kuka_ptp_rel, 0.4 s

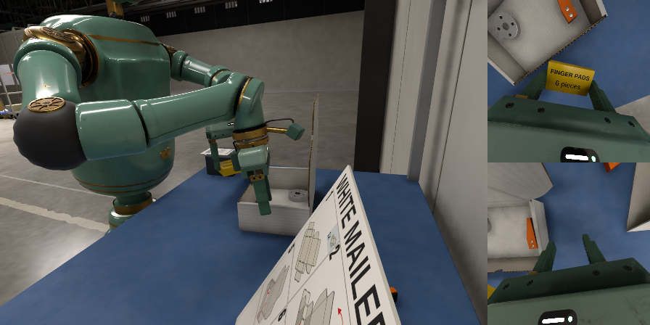R joints 65 50 -64 105 97 -110 80, 502 -267 119, 16 -3 -99, 9 -100 4, 52. L joints 76 4 -83 101 104 -115 79, 385 -69 132, 6 -9 -99, -79 -61 0, 77. Torso joints 319. Base. Camera 576 -761 377, -21 92 -33, 98 20 -6

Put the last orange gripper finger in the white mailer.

R: PTP_REL {A1 -3.73, A2 0.98, A3 5.89, A4 -13.20, A5 -13.50, A6 14.92, A7 -30.26}
L: PTP_REL {A1 1.30, A2 2.33, A3 0.88, A4 -9.37, A5 -4.63, A6 3.01, A7 18.51}
L: GRIP(67.1)
